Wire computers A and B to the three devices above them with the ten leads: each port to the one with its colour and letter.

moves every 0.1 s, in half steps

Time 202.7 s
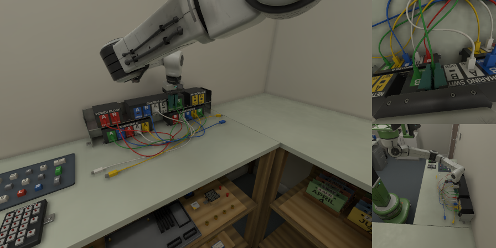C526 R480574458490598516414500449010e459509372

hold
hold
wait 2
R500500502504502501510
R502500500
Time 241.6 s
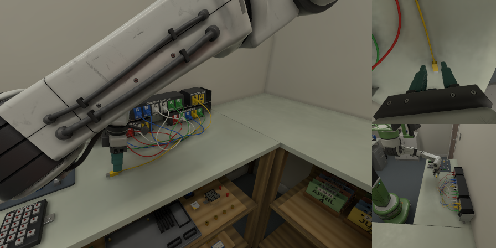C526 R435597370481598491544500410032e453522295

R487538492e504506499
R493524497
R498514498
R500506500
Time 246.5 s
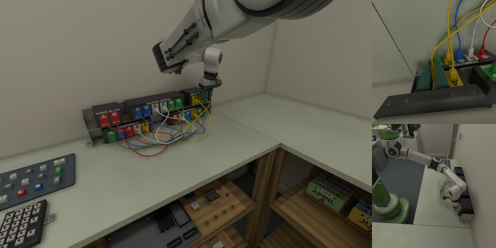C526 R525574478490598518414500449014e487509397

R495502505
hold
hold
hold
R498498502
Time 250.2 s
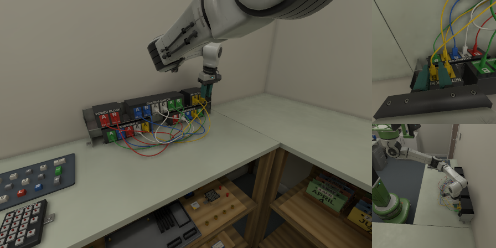C526 R523566474488597519415500448024e484507396

R497464407507492505540e434494456
R492470402507490507540
R490476400507488507540
R490476400507488507540
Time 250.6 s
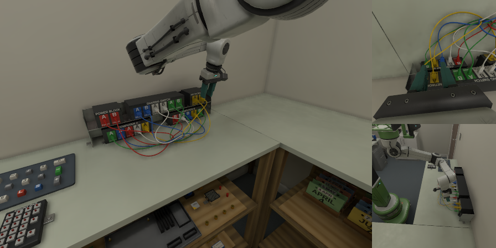C526 R522561456483596524418500443033e471507386

R490476398507488507540
R490474400507490507540e461496460
R492474400507490507540e460478466
R491474404507490507534e460444478
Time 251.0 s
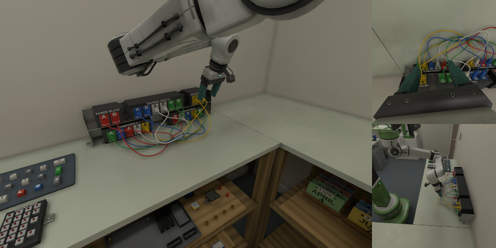C526 R520555432476593529423500436074e462506377

R492478414505490505500e466426489
R493482428505492503500e477424496
R496488448503494504500e488456498
R497492466500496502500e493480497
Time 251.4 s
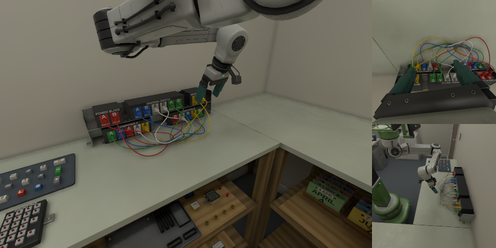C526 R518551419472591531427500432094e456492376

R499496482e498484500
R498496490500498500500e500484502
Re503488504
hold
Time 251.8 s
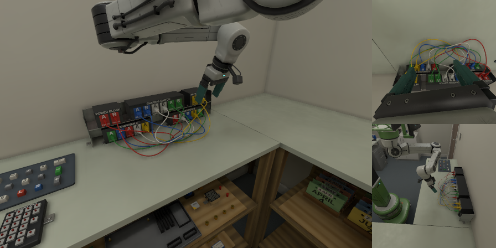C526 R518551417471591531427500431094e456490376

hold
hold
hold
hold
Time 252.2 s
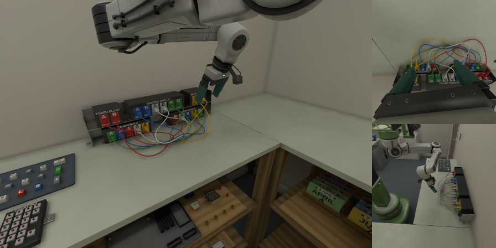C526 R518551417471591531427500431094e456489376

hold
hold
hold
hold
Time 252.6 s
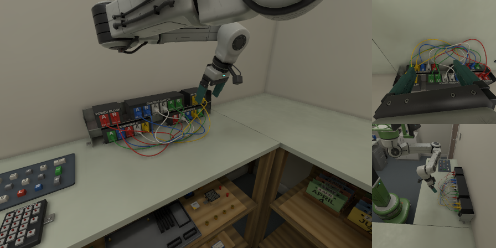C526 R518551417471591531427500431094e456489376

done
